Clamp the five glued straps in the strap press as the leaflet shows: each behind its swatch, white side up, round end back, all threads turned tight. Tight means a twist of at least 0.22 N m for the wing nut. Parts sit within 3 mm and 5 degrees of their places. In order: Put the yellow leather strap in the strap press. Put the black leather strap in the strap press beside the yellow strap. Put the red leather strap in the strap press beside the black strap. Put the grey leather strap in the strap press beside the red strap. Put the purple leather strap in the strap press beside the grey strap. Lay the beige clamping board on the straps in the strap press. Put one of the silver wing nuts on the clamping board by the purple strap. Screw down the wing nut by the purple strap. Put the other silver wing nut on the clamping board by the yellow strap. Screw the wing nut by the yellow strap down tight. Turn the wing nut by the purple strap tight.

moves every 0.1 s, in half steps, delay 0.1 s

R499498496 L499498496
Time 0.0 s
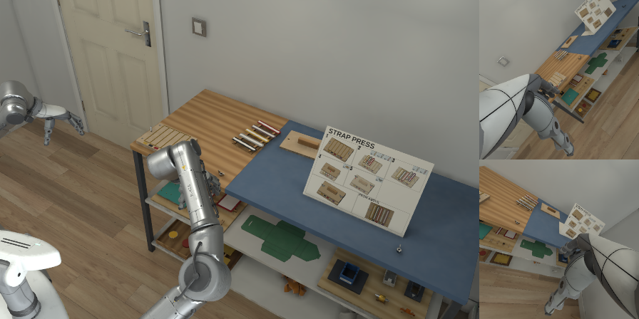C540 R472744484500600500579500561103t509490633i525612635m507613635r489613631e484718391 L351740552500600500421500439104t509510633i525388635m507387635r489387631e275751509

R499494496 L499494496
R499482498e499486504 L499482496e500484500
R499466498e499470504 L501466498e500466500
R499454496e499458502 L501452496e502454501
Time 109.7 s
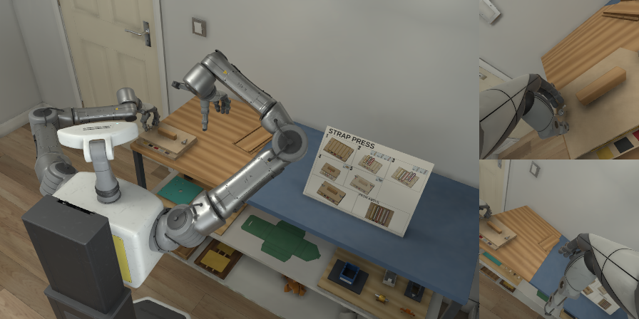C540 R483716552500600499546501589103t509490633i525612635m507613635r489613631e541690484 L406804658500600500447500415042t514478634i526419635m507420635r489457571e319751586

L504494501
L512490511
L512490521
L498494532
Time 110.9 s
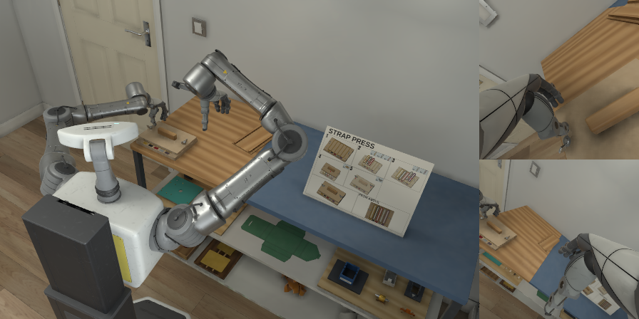C540 R483716552500600499546501589103t509490633i525612635m507613635r489613631e541690484 L416802665500600500446500416039t514475633i526420635m507420635r489457571e330752590

L477498461500500500500
L462500478t499504501
L457500500t499506501e475488491
L461500521t499508501
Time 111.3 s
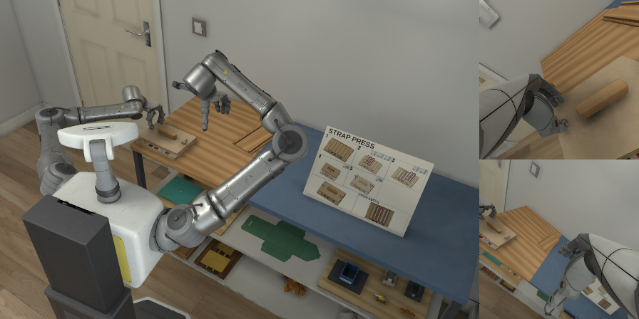C540 R483716552499600499546501589103t509490633i525612635m507613635r489613631e541690484 L410802661501600500446501416035t515472634i526420635m507420635r489457571e323751588

L475500536t498510501
L491504545t499509501
L512506541
L536500524
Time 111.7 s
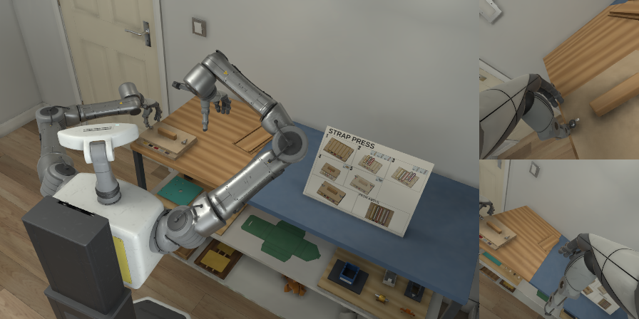C540 R482716552500600499546501589103t509490633i525612635m507613635r489613631e540691484 L409803668500600499446500416050t512486635i526420635m507420635r489457571e327751589

L543496498t501495499
L540496475t501492499
L529496457t501492499
L506498450t501494500
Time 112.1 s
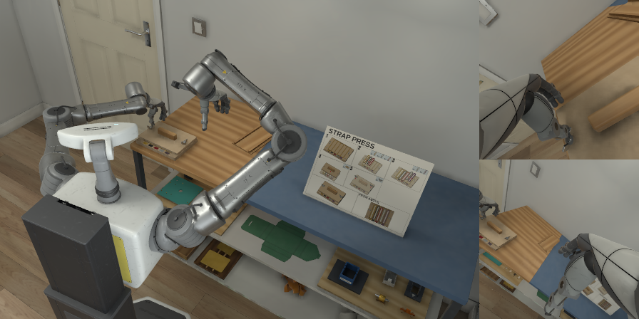C540 R482716552500600499546501589103t509490633i525612635m507613635r489613631e540691484 L416803666500600500446500416042t514478634i526420635m507420635r489457571e330752590

L482500458
L464500474
L458500496t499505501
L460500518t499507501
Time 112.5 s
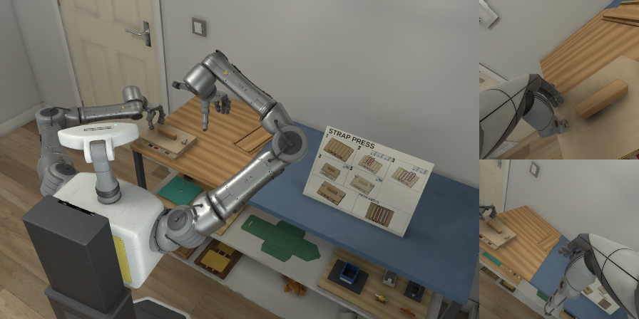C540 R483716552499600499546501589103t509490633i525612635m507613635r489613631e541691484 L411803661500600500446500416037t515473634i526420635m507420635r489457571e323751588

L473500535t499508501
L491502545t499506500
L516500540t500501500
L536496522t500497500e547502518
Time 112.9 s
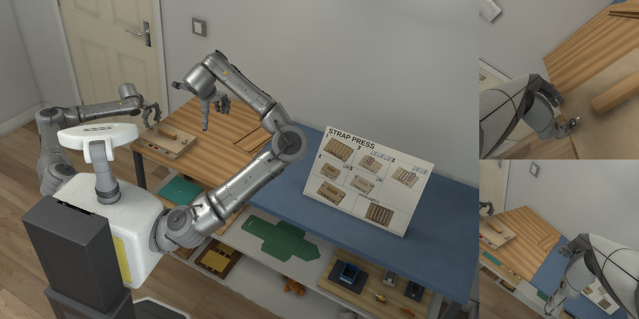C540 R482716552500600499546501589103t509490633i525612635m507613635r489613631e540691484 L408803668501600499446500416049t513485634i526420635m507420635r489457571e327752589

L543496500t501495500e538496514
L541496478t501492499e521502506
L531496459t501492499
L510498451t501494499
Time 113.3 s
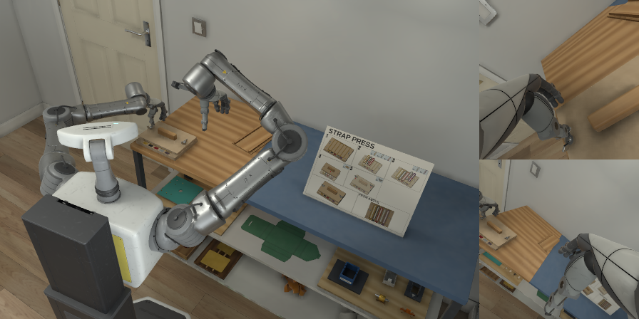C540 R482716552500600499546501589103t509490633i525612635m507613635r489613631e541690484 L416803666500600500446500416041t514477634i526420635m507420635r489457571e330752590

L484500458t500499500
L465500473t500502501
L456500493500498500500t499504501
L458500516500494500500t499507501
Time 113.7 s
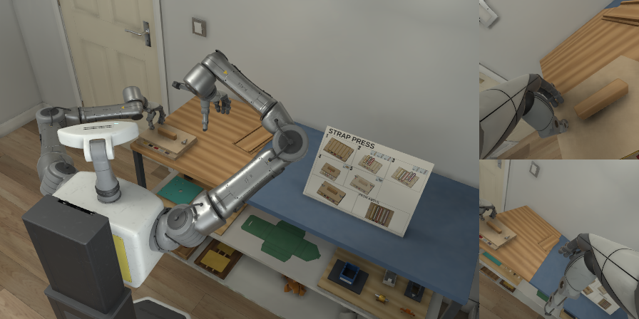C540 R483716552499600499546501589103t509490633i525612635m507613635r489613631e541690484 L411803661500600500447501415036t515472633i526420635m507420635r489457571e323751588

L469500535498490500500t499508501
L484502548500488502500t499507501
L510500543500488500500
L531498527500488500500t500498500
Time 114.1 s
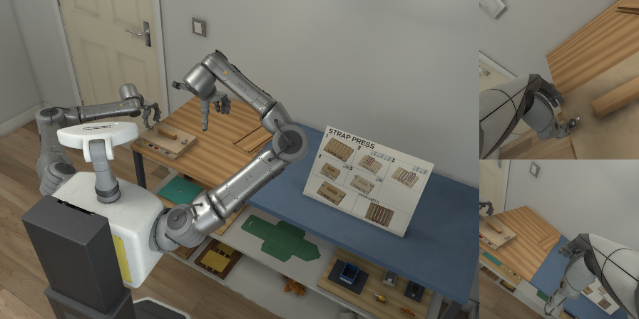C540 R482716552500600499546501589103t509490633i525612635m507613635r489613631e541690484 L408804668500600499454499411049t513485635i526420635m507420635r489457571e327752589

L540496506502488500500t501495500
L538496483502490500500t501492500
L530496463502490498500t501492499e509504504
L509496453502488500500t501494499e487496495
